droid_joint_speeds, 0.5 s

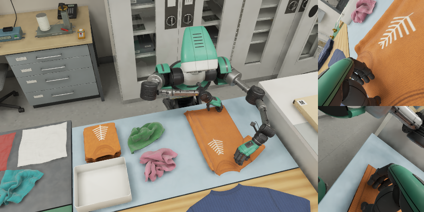R joints 141 28 -104 130 112 -36 3, 323 95 822, -6 3 -100, -5 100 3, 38, tips 15 20 124, 21 73 125, 4 74 125, -13 74 122, -28 76 109. L joints 108 27 -72 51 108 -74 -71, 733 124 822, 22 -3 -98, -5 100 -4, 38, tips 14 -20 125, 21 -73 125, 4 -74 125, -12 -74 122, -28 -76 109. Torso joints 77. Base. Camera 1444 -477 2077, -69 13 -71, 19 98 -1

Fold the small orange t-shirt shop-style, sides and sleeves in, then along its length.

[-0.01, -0.01, -0.03, 0.01, -0.05, 0.03, 0.02, 0.60, 0.000, 0.000, 0.000, 0.000, 0.000, 0.000, 0.000, 0.000, 0.000, 0.000, 0.000, 0.000, 0.000, 0.000, 0.000, -0.02, -0.02, 0.00, -0.02, -0.01, 0.02, -0.02, 0.60, 0.000, 0.000, 0.000, 0.000, 0.000, 0.000, 0.000, 0.000, 0.000, 0.000, 0.000, 0.000, 0.000, 0.000, 0.000, 0.000, 0.000, 0.000, 0.000]
